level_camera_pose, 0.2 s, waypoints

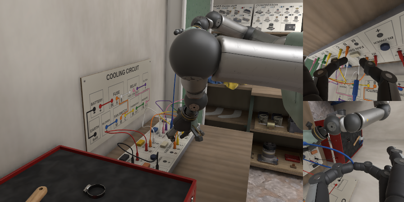R 123 89 910, -37 41 -83, -17 -91 -37, 0, tips 0 -9 128, 23 78 145, 0 6 131, -23 78 145. L 109 424 886, -17 83 52, -90 9 -43, 24, tips 0 22 144, 23 -103 129, 0 -20 146, -23 -102 129. Base. Camera 544, 0 29 96, 100 -1 0
R531522478463541417483409463000t500500500i500500500m500500500r500500500 L527606472483583552410509457024t500500500i500500500m500500500r500500500 B500500500

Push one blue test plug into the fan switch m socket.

Rt500507496m500488492 L527606472483583553410509457025
